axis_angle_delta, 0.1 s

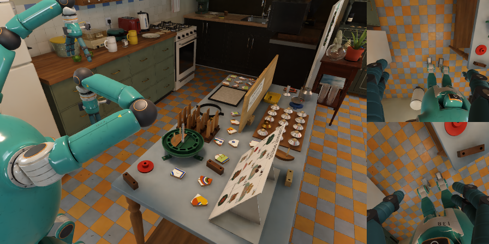R 342 -74 222, 0 0 -100, -40 -92 0, 79, tips 0 -49 146, 12 48 147, -12 47 146. L 486 168 454, 0 0 -100, 0 -100 0, 126, tips 0 75 145, 12 -74 147, -12 -74 147. Base. Camera -92 -840 803, 67 47 -57, 58 -81 1

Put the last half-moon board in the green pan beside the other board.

right position: 0.0 0.0 0.0; rotation: 0.76 -0.65 0.00 0.1; gripper: 8.0; thumb: 0.0 0.0 0.0; index: 0.0 0.0 0.0; middle: 0.0 0.0 0.0
left position: -0.1 0.0 0.0
base: -0.7 -1.6 1.5
